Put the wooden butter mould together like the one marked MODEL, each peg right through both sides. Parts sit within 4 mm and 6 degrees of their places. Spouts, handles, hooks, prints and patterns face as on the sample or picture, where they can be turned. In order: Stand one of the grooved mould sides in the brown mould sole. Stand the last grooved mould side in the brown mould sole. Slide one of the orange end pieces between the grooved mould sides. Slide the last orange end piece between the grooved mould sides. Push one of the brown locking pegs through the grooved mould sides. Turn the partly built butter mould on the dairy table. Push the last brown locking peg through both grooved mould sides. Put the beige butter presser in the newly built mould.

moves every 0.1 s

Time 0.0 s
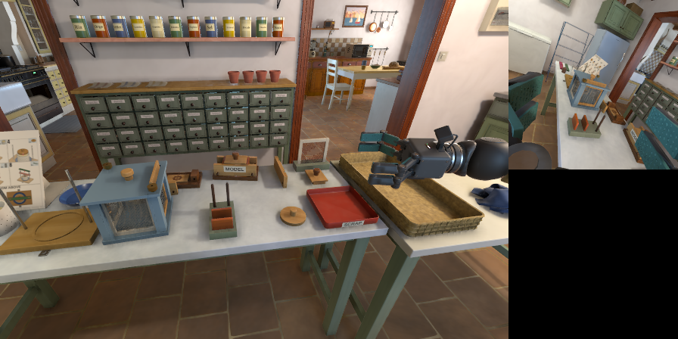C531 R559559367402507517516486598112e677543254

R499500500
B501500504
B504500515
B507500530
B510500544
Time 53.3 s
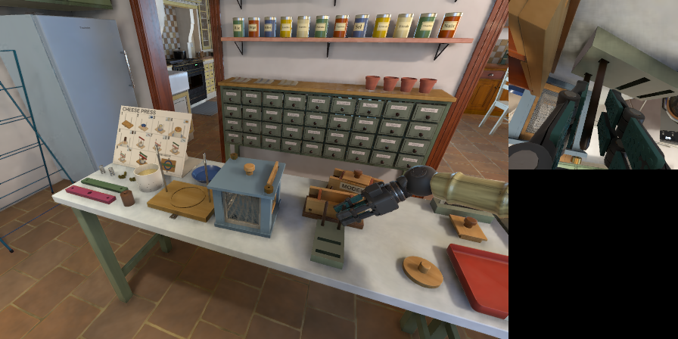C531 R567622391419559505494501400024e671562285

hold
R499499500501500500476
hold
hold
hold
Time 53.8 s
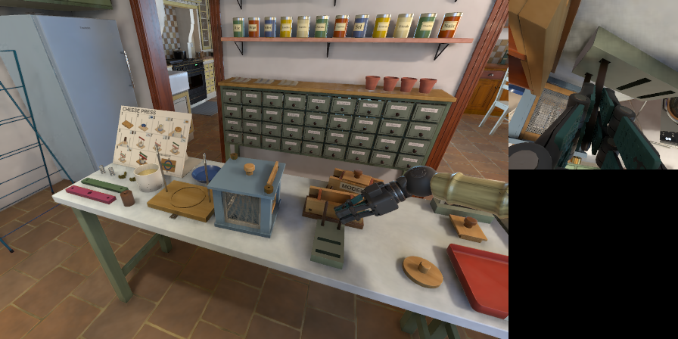C531 R567622391419559506494501400009e671562285

hold
hold
R500494500
R500488500500500499500
R500482499500499498500
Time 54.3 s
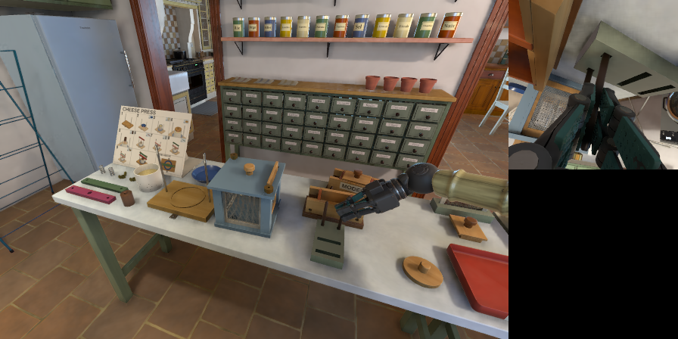C531 R567619391419559506494502400009e671561284

R500479499499497496500
R501486498499494493500
R502495497500491489500
R502500497500489487500
R503500496501488486500
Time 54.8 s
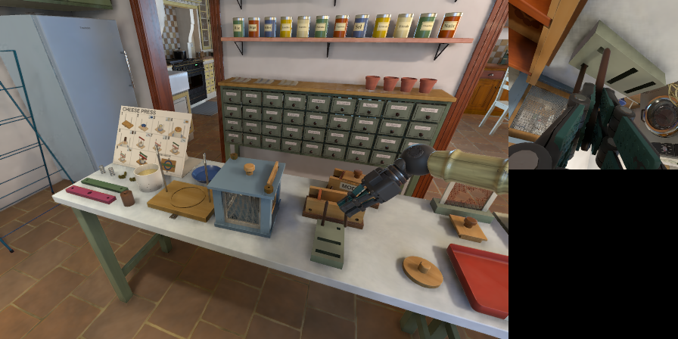C531 R568614389431572495509501400009e667552288

R503499496502487485500
R503499496502487485500
R503499497502488485500
R503500497503488485500
R503500496504487485500
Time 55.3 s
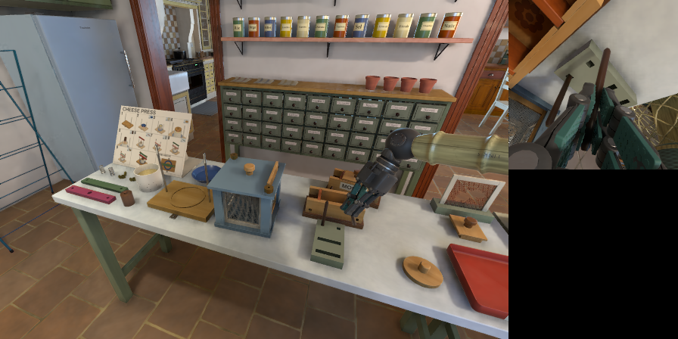C531 R571614388455588486532501405009e660542295

R503500496505487485500
R503499497506487486500
R503499497506488486500
R503498497507488487500
R503499497507488487500e493488501
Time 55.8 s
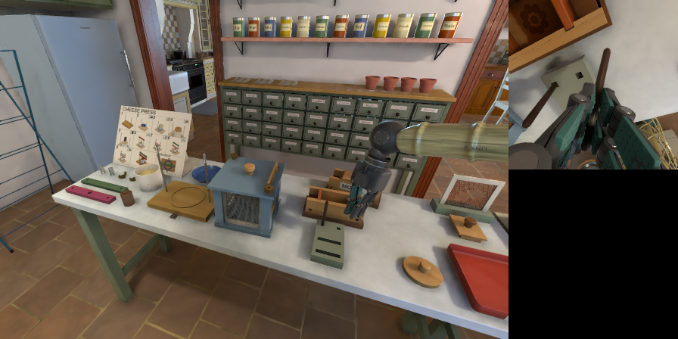C531 R573614386483598491554501416009e654532297

R504499497508488488500
R503500497508488488500
R503499497509488488500
R503499497510487489500
R503499497510487489500
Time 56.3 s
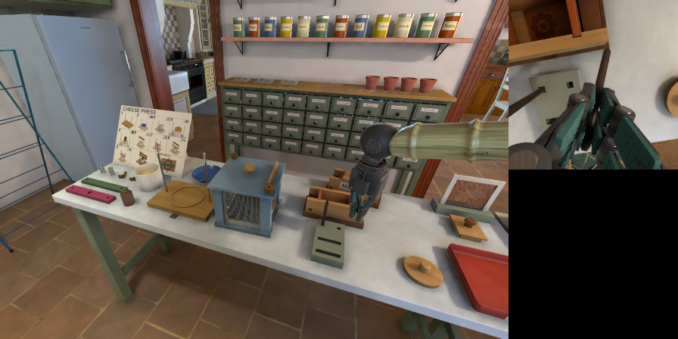C531 R575613384505600507572501431009e652526296

R503500497510488490500
R503500498511488491500
R503500498512488491500
R503502497512488491500
R502503497512488492500
